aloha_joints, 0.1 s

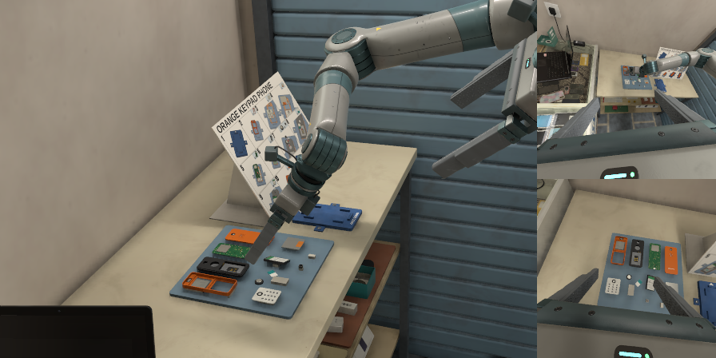R joints 73 42 -95 102 42 -86 -73, 688 -314 986, 42 -35 -84, -64 -77 0, 128. L joints 69 43 -32 134 -91 87 50, 515 111 1360, 38 -65 -66, -61 -71 35, 128. Torso joints 876. Base. Camera 996 878 1757, -24 -86 -46, -95 30 -8
[1.205, 0.759, -0.550, 2.330, -1.593, 1.527, 0.868, 1.00, 1.274, 0.725, -1.651, 1.773, 0.728, -1.496, -1.268, 1.00, 0.876, 0.000, 0.000, 0.000]

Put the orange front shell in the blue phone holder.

[1.205, 0.759, -0.550, 2.330, -1.593, 1.527, 0.868, 1.00, 1.274, 0.724, -1.651, 1.760, 0.728, -1.487, -1.276, 1.00, 0.876, 0.000, 0.000, 0.000]
